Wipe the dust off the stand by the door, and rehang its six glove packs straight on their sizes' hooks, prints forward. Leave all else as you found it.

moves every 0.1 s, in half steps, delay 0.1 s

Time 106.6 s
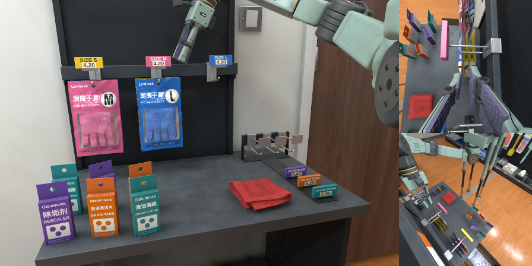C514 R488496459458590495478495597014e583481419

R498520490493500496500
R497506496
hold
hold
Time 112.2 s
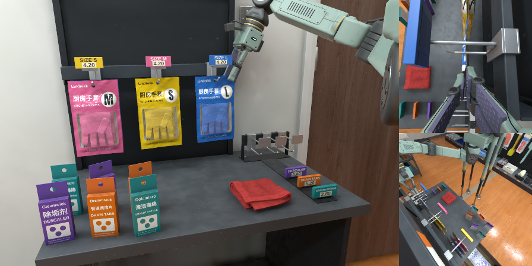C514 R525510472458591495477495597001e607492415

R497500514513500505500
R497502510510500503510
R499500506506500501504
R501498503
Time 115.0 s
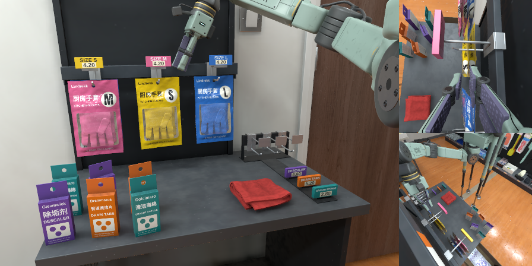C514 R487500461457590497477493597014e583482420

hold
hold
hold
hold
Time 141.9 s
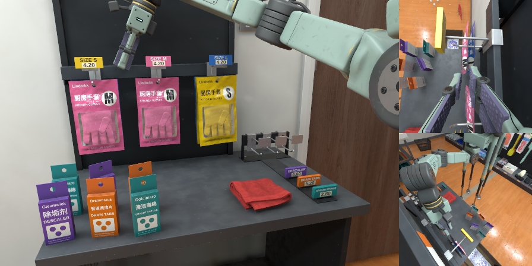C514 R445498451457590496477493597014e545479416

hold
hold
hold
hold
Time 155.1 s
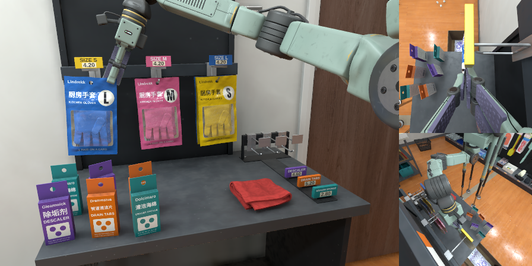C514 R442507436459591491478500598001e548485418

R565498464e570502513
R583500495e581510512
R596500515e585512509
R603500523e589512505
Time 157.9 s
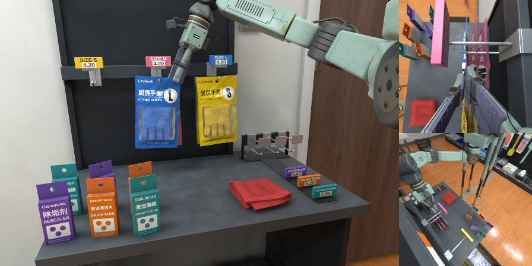C514 R483509456459591490477500597001e580491422

R499502502500502500504
R502498501
R508486502504500502500
R513470505505500503500e516480495
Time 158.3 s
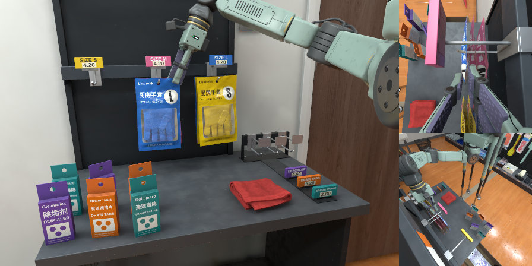C514 R483510457459591491478500598010e580491422

R525454508510500503500
R536442514513500502504
R555440523510500503500
R573442532506500501500
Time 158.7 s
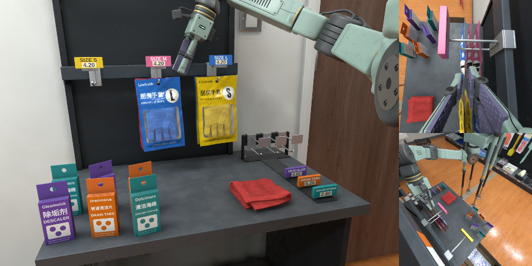C514 R489499459457590498478492597012e586485420

R590458534e543482486
R597478529502500501500e555490485
R605492528e562502484
R604498525e557510484
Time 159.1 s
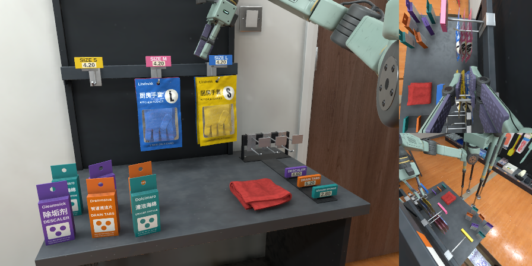C514 R506491465457590500478490597014e594482417

R598502523e550510485
R589504518498498499500e544508484
R563520505493498496500
R533536492488500496500
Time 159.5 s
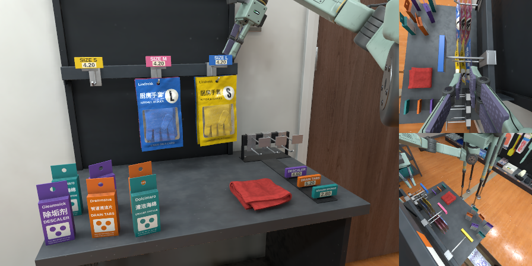C514 R528491470456590499478490597014e606485414

R512540486487500495500e513510496
R499534484488500496500e509494496
R496518489e506492496
hold
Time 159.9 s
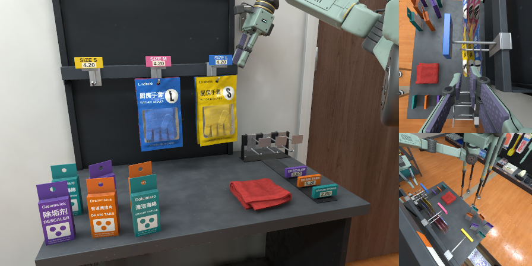C514 R532499467458591491477499597014e609487413

R500500500498500499500
hold
hold
R494510504
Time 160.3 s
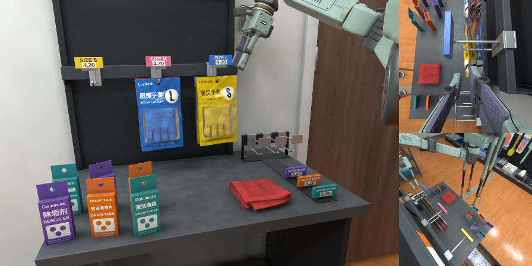C514 R532500467459591490477500597014e609486413

R487522507
R484534505
R482538500
R484536496
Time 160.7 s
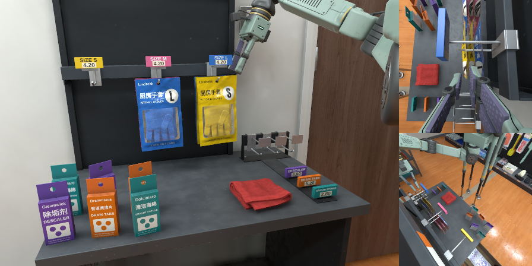C514 R529504468459591490477500597014e608488413

R487530495
R492518498
hold
hold
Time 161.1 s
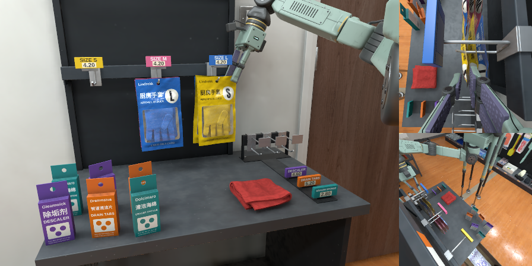C514 R527510467459591490477500597014e608492414

R500500500500500500486
hold
hold
hold
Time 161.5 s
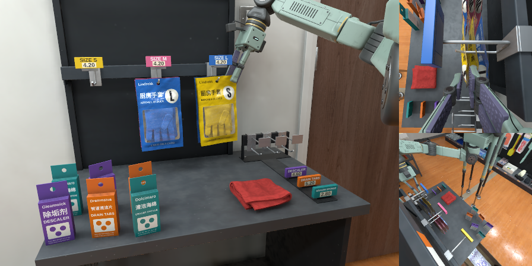C514 R527510467459591490477500597008e608492414

R501498498
R502494492
R504488484
R507486477e520490488
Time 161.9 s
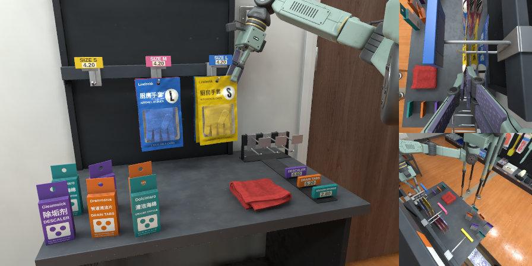C514 R527510467459591490478500597001e609492414

R509488469
R513492448
R515498429
R507500423
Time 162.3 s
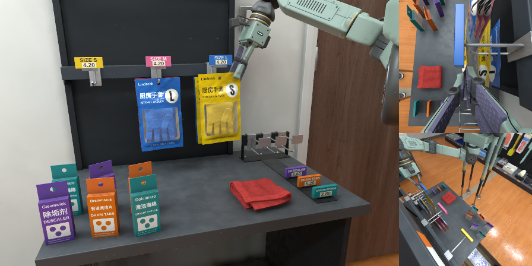C514 R529507459459591491478500597001e614491411

R489498428
R452498444e495492502
R419500461e463480520
R400500472
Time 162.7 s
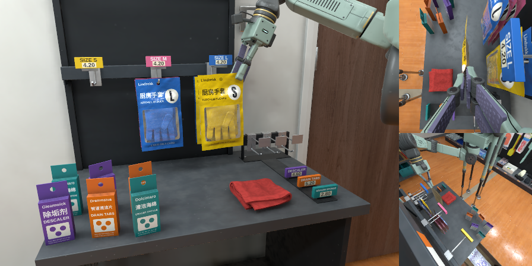C514 R526507444459591491478500597001e619492408

R396500475
R394500476
R392500475e426482528
R394500476e424478522
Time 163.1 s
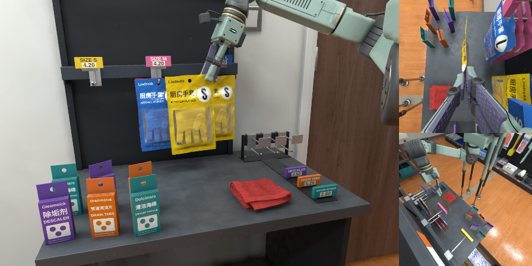C514 R503507439459591490477501597001e605488415

R392498475e419480519
R394498476e416482516
R394500476e411484513
R393500477e409484508
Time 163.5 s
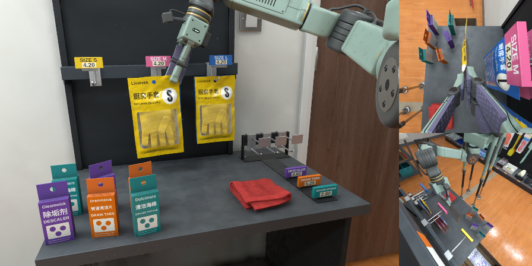C514 R480507433460591490477501597001e587484419

R391500476
R397500477
R400498481
R418500508
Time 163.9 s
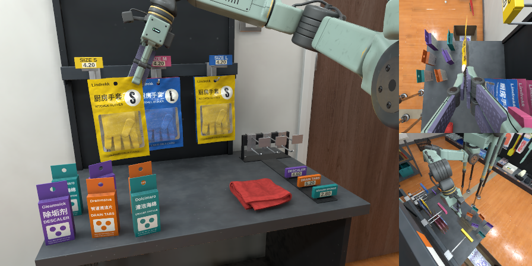C514 R457507428460591490477501597001e566481420

R438500534e434496489
R460500554e449498490
R474500561501498503500e457502492
R484502555
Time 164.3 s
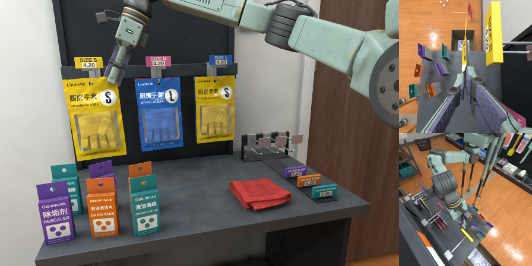C514 R442507434459591490477501597001e548481417

R491500540502496501500
R496498521
hold
hold
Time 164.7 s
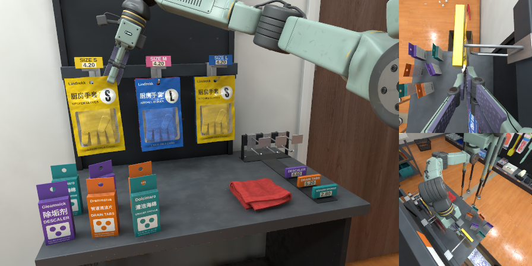C514 R440507441459591489475500597001e544481416

hold
hold
hold
hold
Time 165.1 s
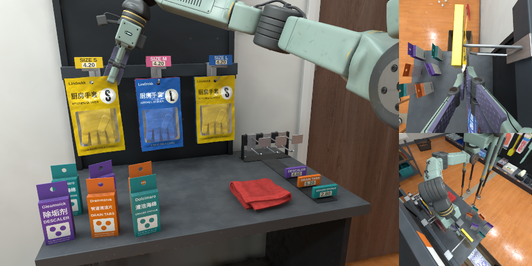C514 R440507441459591489475500597001e545481416

hold
R498502508
R497502514
R496506516500502500500
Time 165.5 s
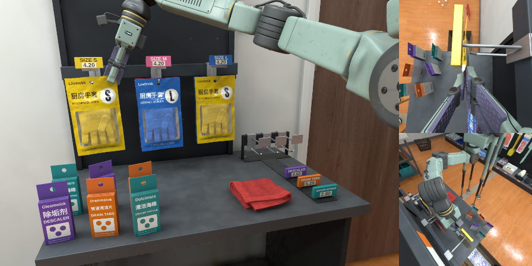C514 R440507442459591489475500597001e544481416

R495508518
R495508518500502500500
R496506521500502500500
R495504522502504501500
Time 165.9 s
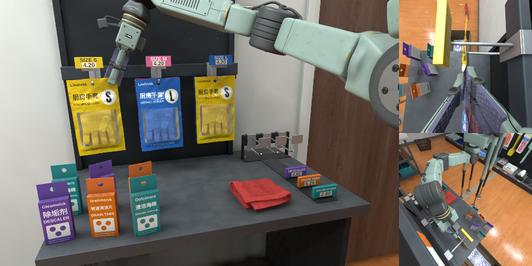C514 R439509446459591490476500597001e542482416

R494502526504502502500
R495500524508502502500
R495500520512500504500
R496500516515500505500
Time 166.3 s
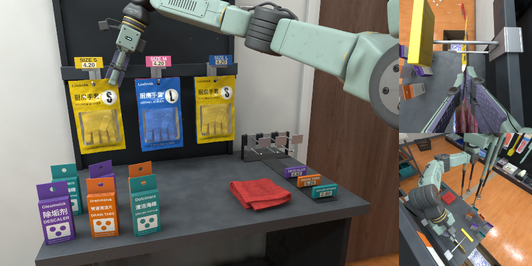C514 R438510451458591493478497597001e539483415

R497502514514500503500
R497502514512500504500
R496500512510500503510
R499500506506500501504
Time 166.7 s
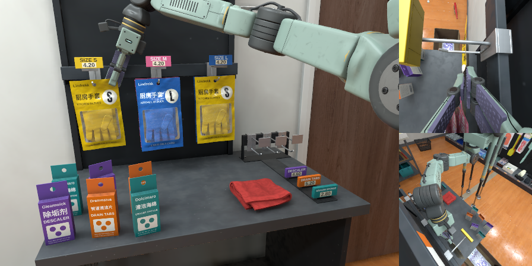C514 R437510454456590502478487597001e542483416

R501496503
R507486499e507486499
R514472498
R526456497
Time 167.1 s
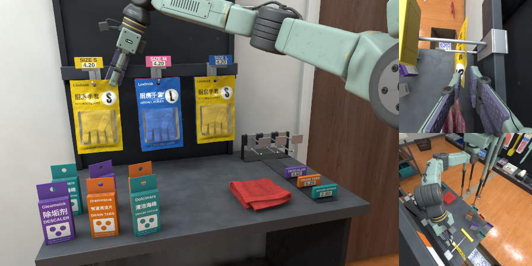C514 R438509455456590504478484596016e543481416

R538446497497500501500
R557440493494500499500
R577442494492500498504
R590456503493500496500e567478505
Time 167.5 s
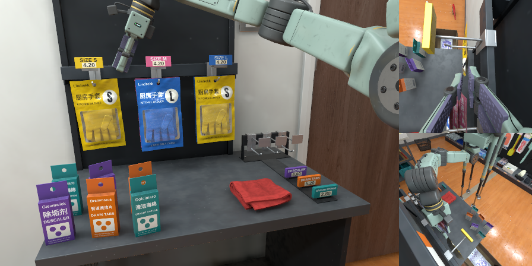C514 R446498454456590503478486596010e549476416

R601474513495500497500e581486507
R604490521e588500508
R605498524e586510507
R605502524e584510502
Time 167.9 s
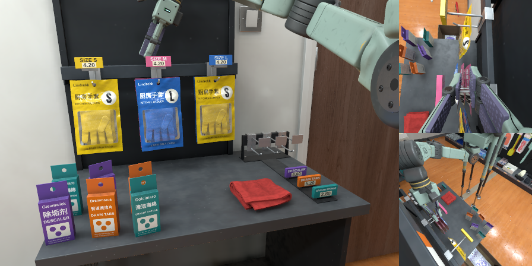C514 R466491456456590500478489597014e566474418

R602500524e580508498
R604500525e577510494
R602502524e572512491
R604502525e571512489
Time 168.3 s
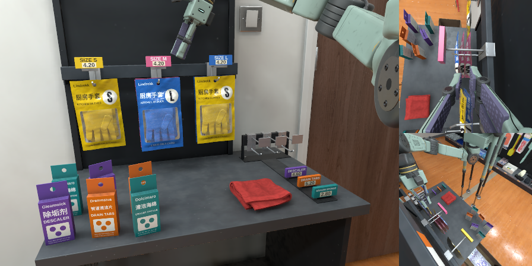C514 R489491461456590500478489597014e584476418

R602500524e565510486
R605500524e562510484
R602500524e556510483
R596500524e548510484
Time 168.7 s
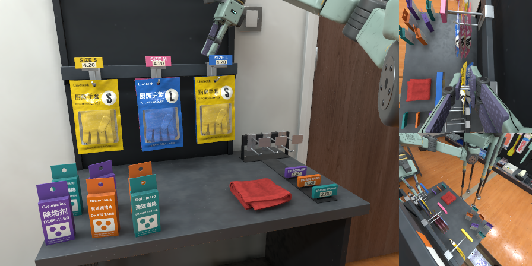C514 R512491467456590500478489597014e599479415

R590504521e543510486
R563520514498500499500e531512491
R536534509496500498500
R510540503495500497500
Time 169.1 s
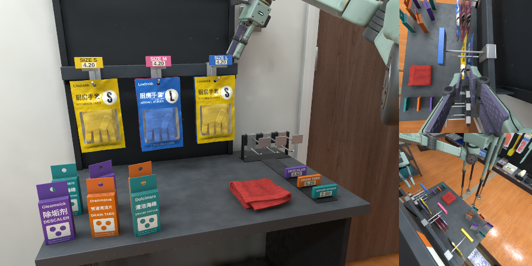C514 R530493471457590499478490597014e608481411

R498536499
R495522497498500499500
hold
hold
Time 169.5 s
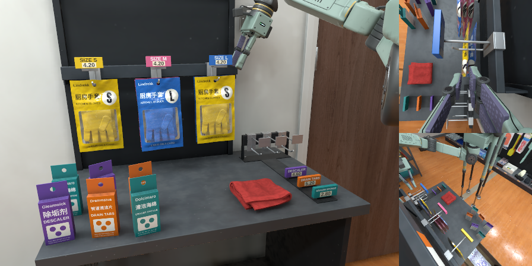C514 R531500471457590497478493597014e610485412

hold
hold
hold
hold
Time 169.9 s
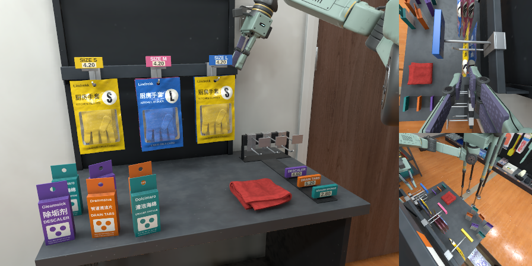C514 R531500471457590497478493597014e610485412

hold
hold
hold
hold
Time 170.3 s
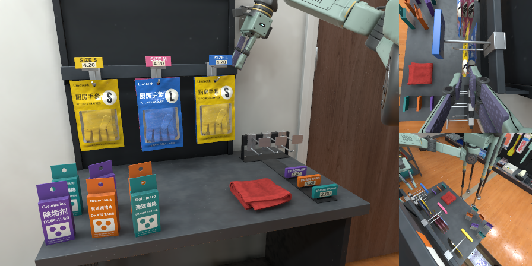C514 R531500471457590497478493597014e610485412

hold
R496512500497500501500
R488524501494500499500
R481534502494500499500
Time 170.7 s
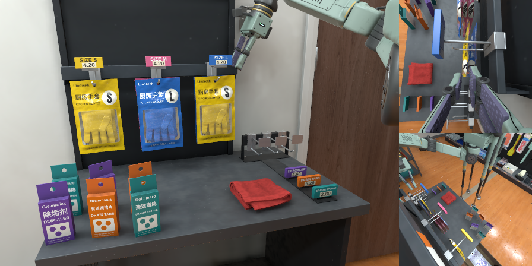C514 R530501471457590496478493597014e610486412

R481536502495500497500
R484536501495500497500
R487530500494500499500
R491516500
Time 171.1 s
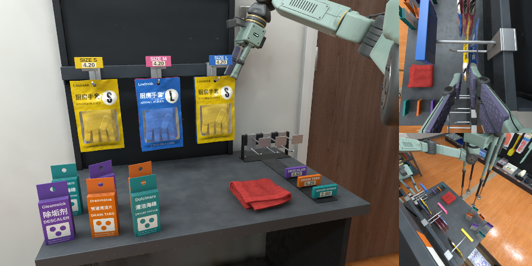C514 R527508471459591492478498597014e607489414

R498504499500500500500
hold
R502500501500500500486
hold
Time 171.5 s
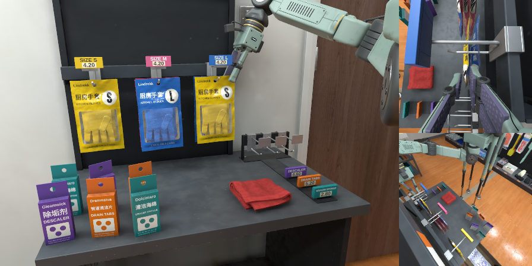C514 R526510471459591491477500597014e606491415

hold
hold
hold
hold
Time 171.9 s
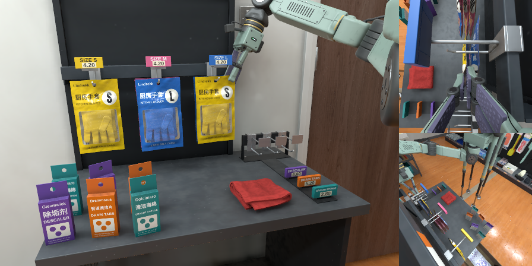C514 R526510471459591491477500597002e606491415

hold
hold
R501498498
R504498488
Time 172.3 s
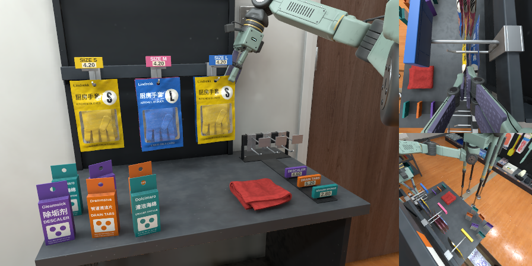C514 R526510471459591491477500597001e606491415

R505496478e518492491
R505492471
R506488470
R508488471
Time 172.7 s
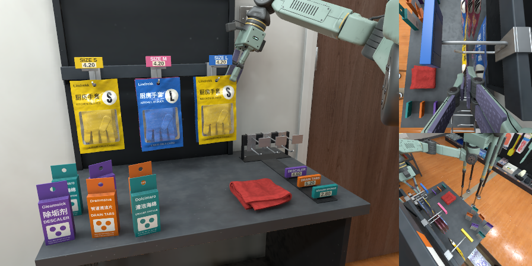C514 R527510467459591491478500597001e610490413

R508490466
R514494445
R516498423
R504498421e539504477
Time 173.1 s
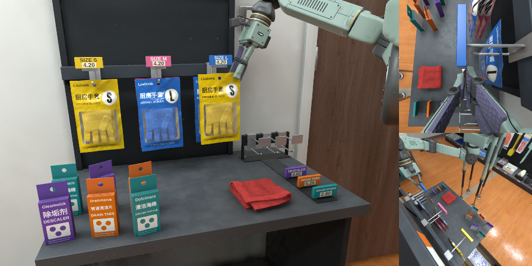C514 R529508458459591491478499597001e616490410

R481500430e521496486
R444500452e485490508
R414500466e456486525
R397500473e435482535
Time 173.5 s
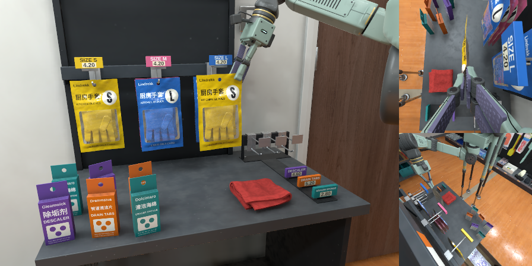C514 R522508443459591491478500597001e617489409

R395498476e432480533
R398500476e429480529
R394500476499500502500e423484528
R394500476e420484525
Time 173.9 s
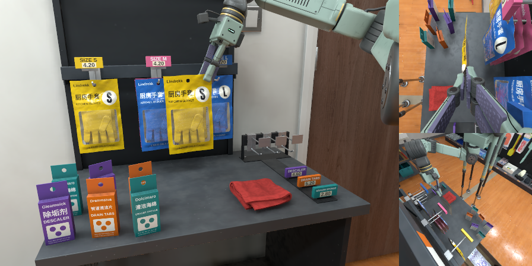C514 R502507438459591490477500597001e605485414

R395498476e419480519
R394498476
R394500476
R394500476
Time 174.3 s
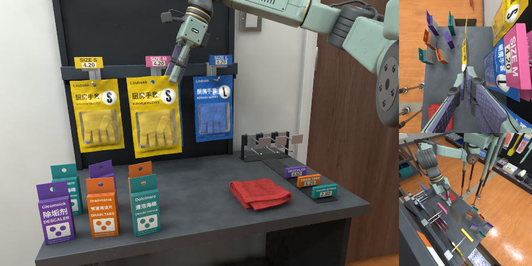C514 R480507433459591490477501597001e587482419

R395500476e411488502
R397500477e408484496
R401500484
R420500507
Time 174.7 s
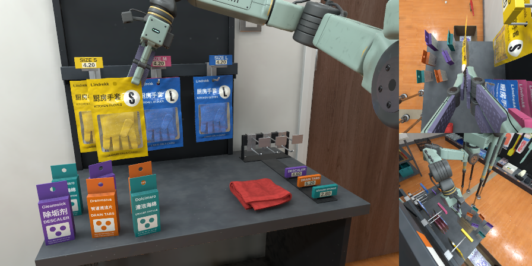C514 R457508428459591490477501597001e566479420

R440500535
R459500555
R474500561502500501500
R485500553502496501500
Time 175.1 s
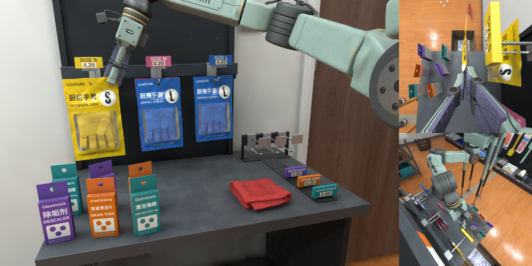C514 R442508433459591489477501597001e550480418

R491500536
R497500519502498501500
R501500507
hold
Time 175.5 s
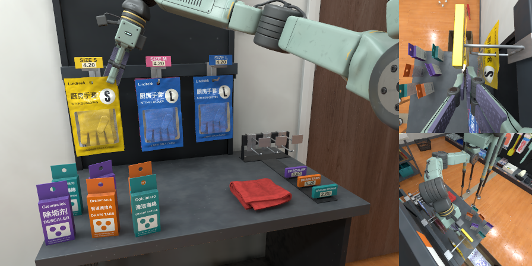C514 R440508441459591489475500597001e545481416

hold
hold
hold
hold
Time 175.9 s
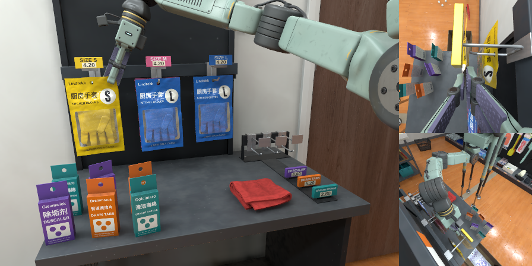C514 R440508441459591490475500597001e545481416

R498500508
R496502516e488494496
R495506518500502500500
R495508518
